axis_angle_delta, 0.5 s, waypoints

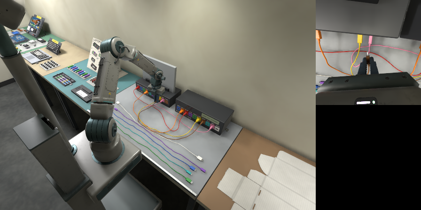R 560 102 86, -1 0 -100, 17 -99 0, 9. Base. Camera -180 -532 890, 58 49 -66, 64 -77 -1

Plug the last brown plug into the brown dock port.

position: 2.9 -3.5 -3.2; rotation: -0.04 -0.03 -1.00 10.4; gripper: 0.0
base: 0.0 0.0 0.0
